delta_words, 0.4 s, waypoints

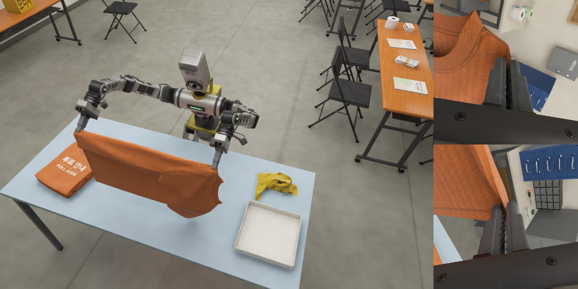R -598 900 947, -28 49 -82, -16 -87 -47, 5. L -2 900 741, -28 49 -82, -16 -87 -46, 3. Base. Camera 1430, 1 72 69, 100 -1 0

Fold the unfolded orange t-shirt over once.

R up 11 near 2 tipnear 2 tipleft 1 open 2 L up 12 near 2 tipnear 1 close 3 B499500500
